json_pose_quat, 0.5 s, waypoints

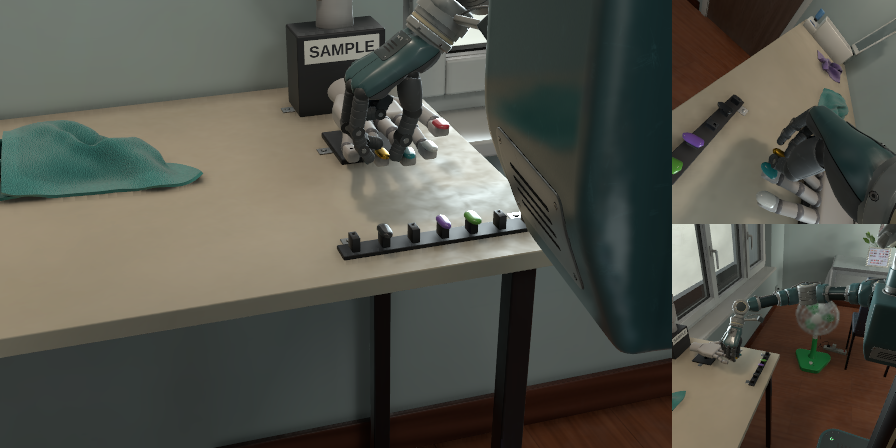R 617 71 70, 5 5 -100, -13 99 4, 9, tips 20 29 124, 20 61 125, 4 45 115, -9 33 67, -20 34 60. Base. Camera -444 300 534, 88 -15 -46, -17 -98 -2
{"arm": {"position": [0.617, 0.071, 0.070], "rotation": [0.025, -0.066, 0.997, 0.024], "gripper": 0.009, "thumb": [0.020, 0.029, 0.124], "index": [0.020, 0.061, 0.125], "middle": [0.004, 0.045, 0.115], "ring": [-0.009, 0.033, 0.067], "little": [-0.020, 0.034, 0.060]}, "base": [0.000, 0.000, 0.000]}

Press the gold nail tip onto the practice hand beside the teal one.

{"arm": {"position": [0.616, 0.069, 0.059], "rotation": [0.021, -0.066, 0.997, 0.021], "gripper": 0.020, "thumb": [0.014, 0.023, 0.124], "index": [0.021, 0.056, 0.125], "middle": [0.000, 0.057, 0.124], "ring": [-0.010, 0.033, 0.067], "little": [-0.019, 0.034, 0.060]}}
